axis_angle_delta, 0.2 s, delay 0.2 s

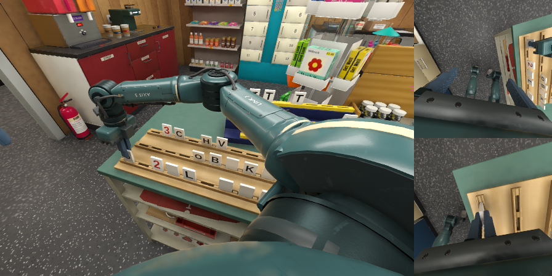R 561 -119 66, -4 8 -100, 47 -88 -9, 7. L 448 106 307, 0 0 -100, 0 -100 0, 110. Base. Head -43 41. Camera 91 -57 471, 55 -51 -66, -68 -73 0

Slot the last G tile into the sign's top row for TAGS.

right position: 0.0 0.0 0.6; rotation: 0.28 -0.83 -0.48 0.1; gripper: 0.0
base: 0.0 0.0 0.0
